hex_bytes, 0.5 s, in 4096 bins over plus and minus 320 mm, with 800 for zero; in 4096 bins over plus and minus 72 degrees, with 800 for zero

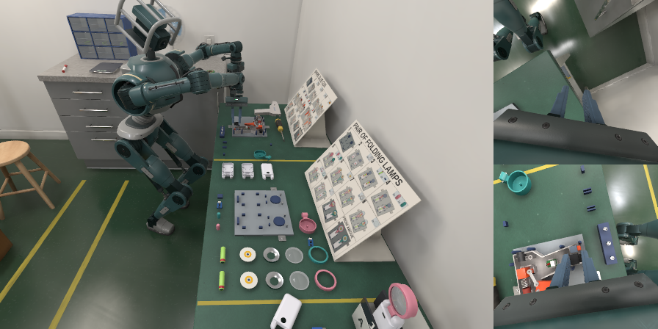R -28 629 1190, 1 91 -41, -100 0 -4, 22. L -47 574 1597, 0 100 0, 64 0 77, 27. Base. Camera 695, 2 61 79, 100 -4 0

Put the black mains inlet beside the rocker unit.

7E7803839800800800DA2800800800800800800C09800800800
